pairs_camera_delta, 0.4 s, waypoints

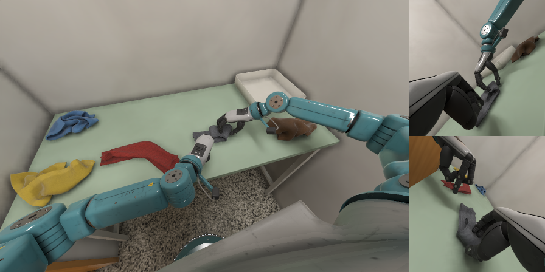R 95 -19 622, -24 56 79, -95 -30 -8, 30, tips 15 24 124, 21 69 126, 4 69 125. L 18 43 531, 18 11 98, -27 96 -6, 0, tips 21 -44 80, 17 -47 124, 6 -44 75. Base. Head -22 52. Camera 1306, 0 -61 -79

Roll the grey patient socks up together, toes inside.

R: position x=+0 y=+2 z=+2 rotation rx=+0.0 ry=+0.1 rz=+0.0 thumb thumb_x=+0 thumb_y=+0 thumb_z=+0 index index_x=+0 index_y=+0 index_z=-1 middle middle_x=+0 middle_y=+1 middle_z=+0 | L: position x=+0 y=+0 z=+0 thumb thumb_x=+0 thumb_y=+0 thumb_z=+0 index index_x=+0 index_y=+0 index_z=+0 middle middle_x=+0 middle_y=+0 middle_z=+1 | base forward=+0 left=+0 turn_left=+0.0 | head pan=+0.2 tilt=+0.0
